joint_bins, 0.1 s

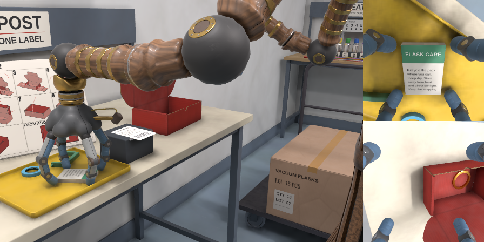R joints 65 27 -71 120 52 -116 -11, 547 -204 1059, 0 34 -94, 71 66 24, 159, tips 0 -89 179, 89 0 179, 0 89 179, -89 0 179. L joints 83 48 -94 90 47 -87 -4, 577 518 873, 0 0 -100, -97 25 0, 107, tips 0 63 179, 64 0 178, 0 -64 179, -63 0 179. Torso joints 532. Base. Camera -103 1083 1264, 52 -80 -29, -84 -54 0

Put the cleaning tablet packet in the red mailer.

128 128 128 128 128 128 128 208 128 128 128 128 128 128 128 128 128 128 128 128 128 128 128 128 128 128 128 132 128 126 128 126 128 128 128 130 128 131 128 128 128 128 128 128
